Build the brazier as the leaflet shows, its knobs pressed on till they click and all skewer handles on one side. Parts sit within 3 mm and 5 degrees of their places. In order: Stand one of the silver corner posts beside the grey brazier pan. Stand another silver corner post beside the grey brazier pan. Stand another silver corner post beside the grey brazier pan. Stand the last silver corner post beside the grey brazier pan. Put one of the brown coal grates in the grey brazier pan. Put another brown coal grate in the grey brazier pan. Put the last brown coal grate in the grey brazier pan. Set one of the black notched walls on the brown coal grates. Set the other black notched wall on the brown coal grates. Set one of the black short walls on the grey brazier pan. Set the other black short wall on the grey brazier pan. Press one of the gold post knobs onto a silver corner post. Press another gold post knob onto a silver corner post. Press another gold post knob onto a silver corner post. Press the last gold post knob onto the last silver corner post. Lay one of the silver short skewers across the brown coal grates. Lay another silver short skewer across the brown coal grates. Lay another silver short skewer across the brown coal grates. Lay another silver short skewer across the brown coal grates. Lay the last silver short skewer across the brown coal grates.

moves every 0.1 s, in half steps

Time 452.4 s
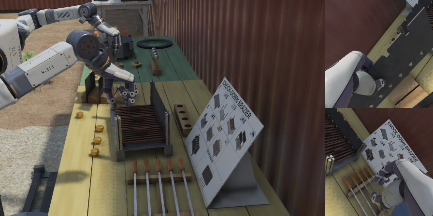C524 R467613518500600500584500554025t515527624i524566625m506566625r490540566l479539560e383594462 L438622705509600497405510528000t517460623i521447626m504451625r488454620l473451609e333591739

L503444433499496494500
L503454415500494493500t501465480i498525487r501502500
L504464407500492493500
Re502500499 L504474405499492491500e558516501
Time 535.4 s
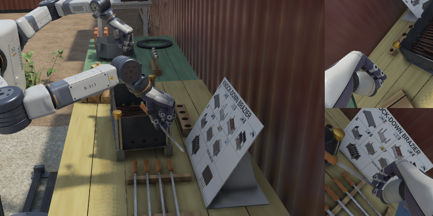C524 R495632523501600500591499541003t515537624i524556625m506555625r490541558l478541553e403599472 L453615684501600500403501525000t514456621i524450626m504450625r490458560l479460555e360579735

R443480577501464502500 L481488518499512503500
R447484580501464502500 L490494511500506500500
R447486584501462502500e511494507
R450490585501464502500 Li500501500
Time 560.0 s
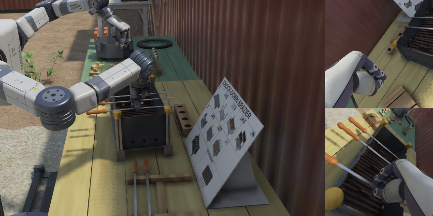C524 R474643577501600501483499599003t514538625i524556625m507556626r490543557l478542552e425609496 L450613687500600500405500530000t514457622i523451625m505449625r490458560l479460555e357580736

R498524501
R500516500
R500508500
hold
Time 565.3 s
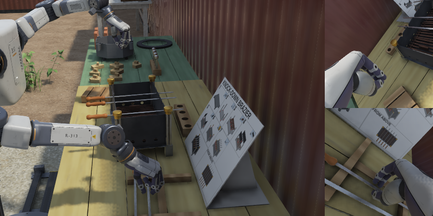C524 R486679501500600500600500508011t515534625i524560625m507559626r490540566l478539560e390607466 L450614687500600500405500530000t514457622i523451625m505449625r490458560l479460555e357580736

Rt500506500i500495500m500494500
Rt500506500i500495500m500494500
Rt500501499i500494500m499499499
Ri500494500
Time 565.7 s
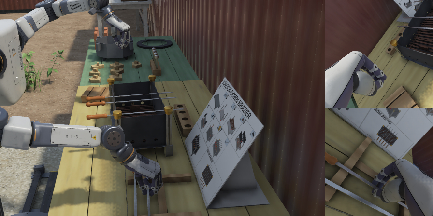C524 R486679501500600500600500508005t515536626i524556626m507555627r490540566l478539560e390608466 L450613687500600500405500530000t514457622i523451625m505449625r490458560l479460555e357580736

R500502500t501509498i499498499m499495498
Rt501514497i499498498m500494498r500500497l501500497
hold
Rt501512497r500500497
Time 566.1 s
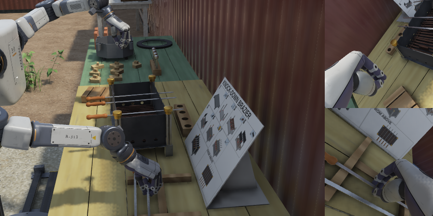C524 R486679501500600500600500508003t515538625i524556626m507555626r490540564l479539557e390608466 L450613687500600500405500530000t514457622i523451625m505449625r490458560l479460555e357580736

Ri499496498m499494497r500500497l501500497
Rt501508498i499497499m499495498r500500498l500500498
Rt500503499i500499500m500498499r500500501l500501500
Rt500499500i500501500m501501500l500500502
Rt500497500i500503500m500503500
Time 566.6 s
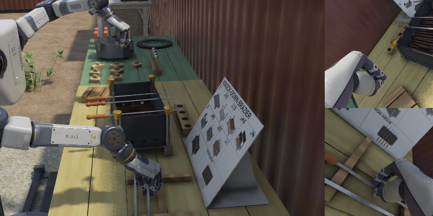C524 R486679501500600500600500508005t515536626i524556626m507556626r490540563l479539557e390608466 L450614687500600500405500530000t514457622i523451625m505449625r490458560l479460555e357580736

Rt500495500i500505500m500505500
Rt500492499i500508500m500508499r500500501l500500501
Rt500495499i500504500m500505499r500500502l500500502
Rt500498499
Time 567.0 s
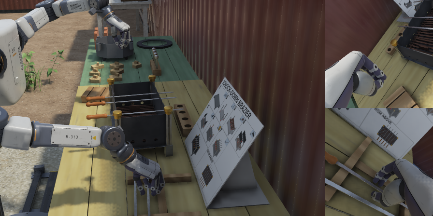C524 R486679501500600500600500508019t515530625i524563626m507563625r490540565l479539558e390608466 L450614687500600500405500530000t514457622i523451625m505449625r490458560l479460555e357580736

hold
Rt500501500r500500501
hold
Rt500501500
R500502500
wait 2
Rt500506500i500494500m500495500
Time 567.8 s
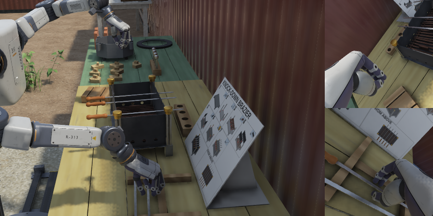C524 R486680501500600500600500508017t515531625i524563626m507563625r490540566l479539559e390608466 L450614687500600500405500530000t514457622i523451625m505449625r490458560l479460555e357580736

hold
Rt500506500i500494500m500495500
Rt500506500i500494500m500495500
Rt500505500i500494500m500495500
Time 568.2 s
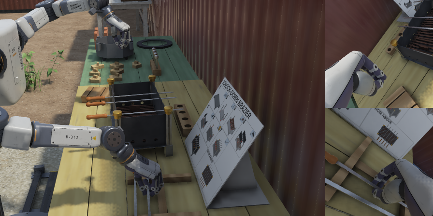C524 R486680501500600500600500508006t515536625i524557626m507558625r490540566l479539559e390608466 L450614687500600500405500530000t514457622i523451625m505449625r490458560l479460555e357580736

Rt500500499i499499499m500495500
Rt501506498i499496498m500498499
Rt501511496i498495498m499497498r500500498l500500498
Rt501512497r500500497l501500497
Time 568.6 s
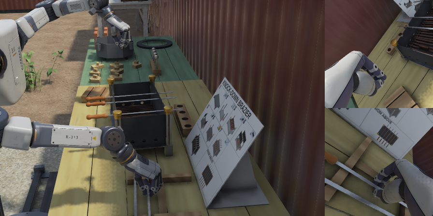C524 R486680501500600500600500508002t515537625i524554625m507554626r490540566l479539559e390608466 L450614687500600500405500530000t514457622i523451625m505449625r490458560l479460555e357580736

Rt500507498
Rt500503499i499497499m500498499r500500497l501501497
Rt500503499r500500497
Rt501504499l500500498
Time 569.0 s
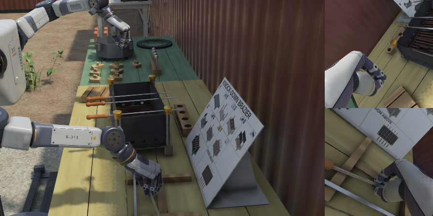C524 R486680501500600500600500508000t515543623i523552625m506553624r490540562l479540555e390608466 L450614687500600500405500530000t514457622i523451625m505449625r490458560l479460555e357580736

Ri500497499r500500497l500500498
Rl500501498
Rr500501498
Ri499496499
R500498500
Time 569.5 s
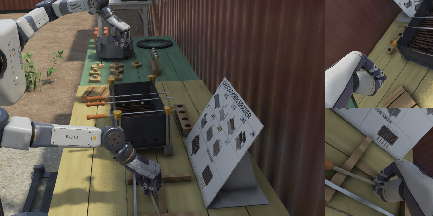C524 R486680501500600500600500508000t515543624i524552625m506553624r490541558l479541553e390608466 L450614687500600500405500530000t514457622i523451625m505449625r490458560l479460555e357580736

R500490500r499501499
R500478500
R500460500r500501499
R500440500r500501499
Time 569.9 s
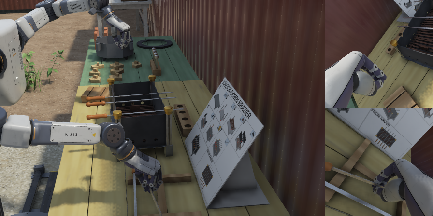C524 R486675501500600500600500508000t515543624i524552626m506553624r490542558l479541552e389606465 L450614687500600500405500530000t514457622i523451625m505449625r490458560l479460555e357580736

R500418500
R500404500
R500394500
R499392503498498501500t501505498 Lm500502499
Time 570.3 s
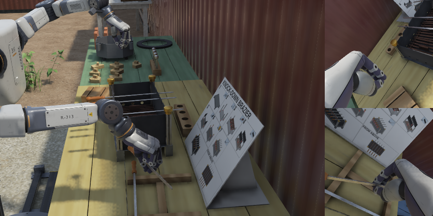C524 R486656501500600500600500508000t515543624i523551625m506553624r490542557l479541552e387602464 L450614687500600500405500530000t514457622i523451625m505449625r490458560l479460555e357580736

R497394515498492501500
R496400528501484502500
R492416546501474502500e514480504
R490432562500468500500e521484508
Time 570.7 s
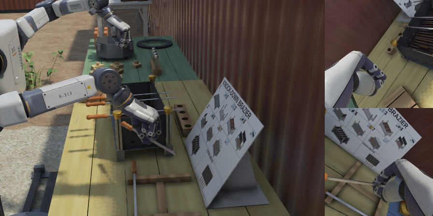C524 R485635506500600500598500519000t515543623i523551625m506553624r490542557l479541552e389598464 L450613687500600500405500530000t514457622i523451625m505450625r490458560l479460555e357580736

R489452569500464500500
R489466569500464500500
R489474572500462500500
R488480570501462502500
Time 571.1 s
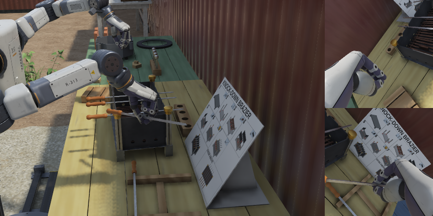C524 R483627521500600499590500544000t515543623i523551625m506553624r490542557l479541552e394598467 L450614687500600500405500530000t514457622i523451625m505450625r490458560l479460555e357580736

R488486570501462502500
R489488572502464499500
R489492572502464499500
R488496570501462502500
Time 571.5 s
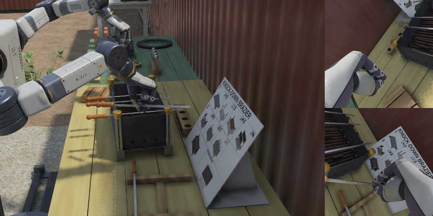C524 R481625534501600500577500564000t515543623i523551625m506553624r490542557l479541552e401599471 L450614687500600500405500530000t514457622i523451625m505450625r490458560l479460555e357580736

R488500570501462502500
R489500572500462500500
R489502572500464500500
R489504572502464499500e538504533
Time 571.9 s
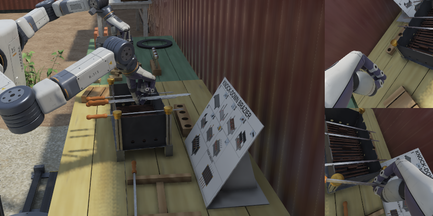C524 R478625551500600499554500584000t515543623i523551625m506553624r490542557l479541552e410601477 L450614687500600500405500530000t514457622i523451625m505450625r490458560l479460555e357580736

R488508570502462499500e536506534
R488510570501462502500e539506539
R488512570501464502500
R489514572500464500500
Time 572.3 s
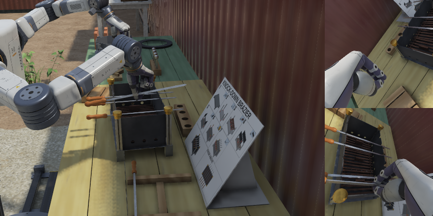C524 R476627566500600500529500596000t515543623i523551625m506553624r490542557l479541552e418602486 L450614687500600500405500530000t514457622i523451625m505450625r490458560l479460555e357580736

R488518570500462500500
R488520570500462500500
R489522569500464500500
R489528569500464500500
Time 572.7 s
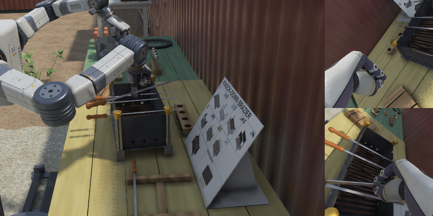C524 R474630579500600500505500600000t515543623i523551625m506553624r490542557l479541552e426605497 L450613687500600500405500530000t514457622i523451625m505450625r490458560l479460555e357580736

R489532560500468500500
R492534549500474500500
R495532531500484500500
R497526515502492499500
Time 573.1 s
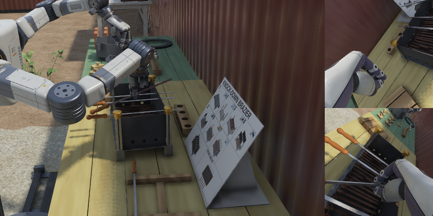C524 R472638592500600500482500598000t515544623i523551625m506553624r490542557l479541552e431609506 L450614687500600500405500530000t514457622i523451625m505450625r490458560l479460555e357580736

R499514503
hold
hold
hold
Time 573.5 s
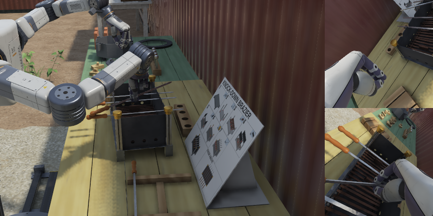C524 R471640592500600500481500598000t515544623i523551625m506553624r490542557l479541552e431610507 L450613687500600500405500530000t514457622i523451625m505450625r490458560l479460555e357580736

R500502500494506501500e503488501
R500504500488512500500
R500504500481520499500
R500504500477526500500
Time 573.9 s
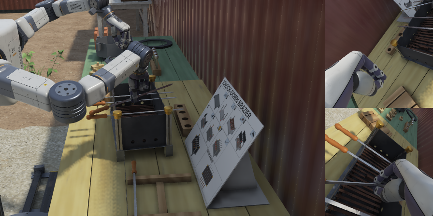C524 R471640592500600493489507599000t515544623i523551625m506553624r490542557l479541552e431607507 L450614687500600500405500530000t514457622i523451625m505450625r490458560l479460555e357580736

R500502500474530499500
R500504500474530499500
R500504500474530499500
R500504500475528501500
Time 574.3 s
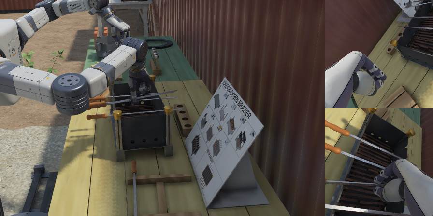C524 R471641591496597474511526596000t515544623i523551625m506553624r490542557l479541552e433602510 L450614687500600500405500530000t514457622i523451625m505450625r490458560l479460555e357580736

R500508500479522500500
R503510501486516499500
R502512499493508500500
R500512500
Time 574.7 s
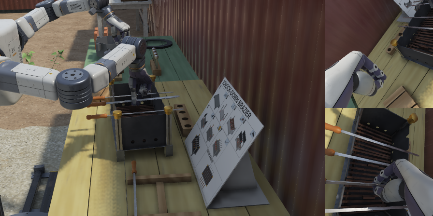C524 R472643591492593465522536590000t515544623i523551625m506553624r490542557l479541552e435601514 L450614687500600500405500530000t514457622i523451625m505450625r490458560l479460555e357580736

hold
hold
hold
R500506500500502500500
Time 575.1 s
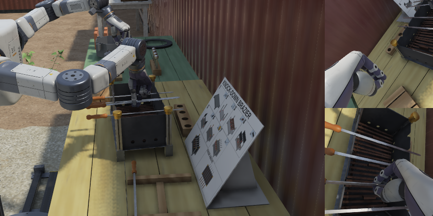C524 R471644590492593464523537590000t515544623i523551625m506553624r490542557l479541552e435601514 L450614687500600500405500530000t514457622i523451625m505450625r490458560l479460555e357580736

R500514500
R498520501501502502500
R498524501501502502500
R500522500
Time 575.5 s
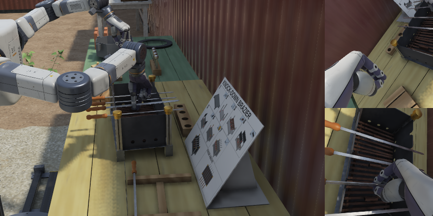C524 R471648591491593465524536590000t515544623i523551625m506553624r490542557l479541552e435603514 L450614687500600500405500530000t514457622i523451625m505450625r490458560l479460555e357580736

R500516500e500502500
R500508500e500498500
R500502500e500498500 Lt500500499
Re500500500
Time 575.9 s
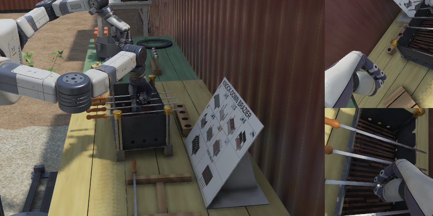C524 R471650591491593465524537590000t515544623i523551625m506553624r490542557l479541552e435603514 L450613687500600500405500530000t514457622i523451625m505450625r490458560l479460555e357580736

Lm500501500
Rt501504499
Rt501499500i500502500m500503500r500500502l500500501
Rt500488501i501511500m500510501r500497503l500500503 Lm500501499
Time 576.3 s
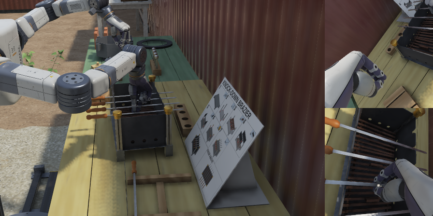C524 R471650591491593465524536590000t515543623i524552625m506553624r490542558l479541553e435604514 L450614687500600500405500530000t514458621i523451625m505450626r490458560l479460555e357580736

Rt500482501i501517500m500515501r500498507l500499503
Rt500483501i500515500m500513501r500499504l501497504 Lt500499500
Rr500500503l501498503
Rr500500502l500499504
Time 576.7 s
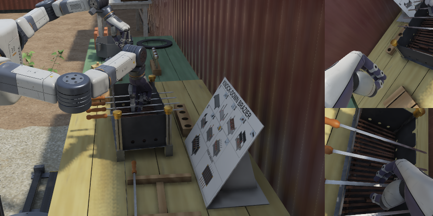C524 R471650591491593465524536590029t515525624i524569625m506569626r490540564l479538557e435604514 L450614687500600500405500530000t514457621i523451625m505450625r490458560l479460555e357580736

Rr500500502l500500502
Rr500500502
hold
Lt500499500m500502499
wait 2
R500490504
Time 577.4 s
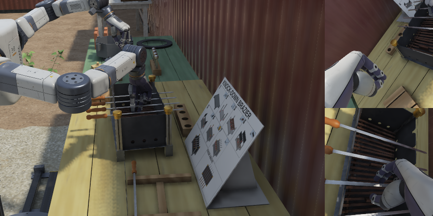C524 R471650591491593465524536590030t515524624i524569625m506569626r490540566l479539559e435604514 L450614687500600500405500530000t514457621i523451625m505450625r490458560l479460555e357580736

R502476511
R503460517 Lt500499500
R504450514500502500500
R505450492502508499500
